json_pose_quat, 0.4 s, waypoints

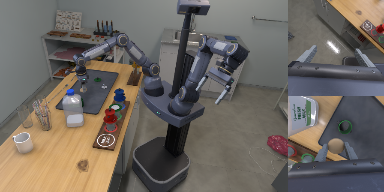R 574 -323 176, 0 0 -100, -13 -99 0, 48. L 274 458 470, 56 -4 -83, -8 -100 0, 110. Base. Camera 1010 888 992, -52 -63 -57, -80 60 6
{"right": {"position": [0.574, -0.323, 0.176], "rotation": [0.000, -0.998, 0.068, 0.001], "gripper": 0.048}, "left": {"position": [0.274, 0.458, 0.470], "rotation": [0.010, 0.956, -0.039, 0.292], "gripper": 0.110}, "base": [0.000, 0.000, 0.000]}

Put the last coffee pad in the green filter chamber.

{"right": {"position": [0.598, -0.368, 0.130], "rotation": [0.000, -0.987, 0.158, -0.001], "gripper": 0.046}}
